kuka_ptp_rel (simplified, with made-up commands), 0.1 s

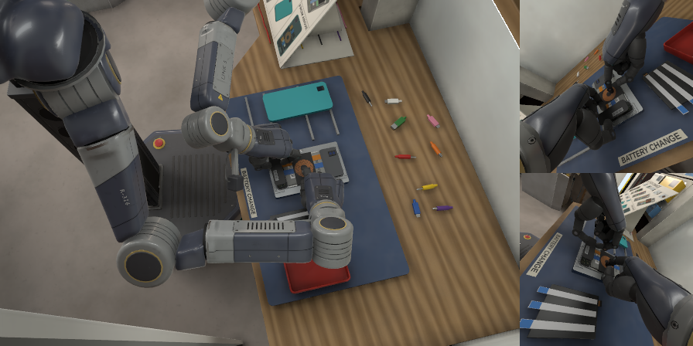R joints 69 48 -74 72 89 -89 -89, 435 -288 28, 0 11 -99, 8 99 11, 0, tips 33 78 95, 29 110 121, 5 40 64, -10 38 58, -22 37 54. L joints -35 56 -76 65 15 -98 105, 363 -207 41, 5 1 -100, -98 -17 -5, 10, tips 17 -29 107, 18 -64 108, 6 -44 66, -10 -42 59, -22 -41 53. Torso joints 647. Base. Camera 342 -577 920, -2 37 -93, 100 -5 -4

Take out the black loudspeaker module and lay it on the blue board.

L: PTP_REL {A1 -1.09, A2 -1.04, A3 0.00, A4 1.44, A5 -0.59, A6 -1.71, A7 1.55}
L: GRIP(5.8)
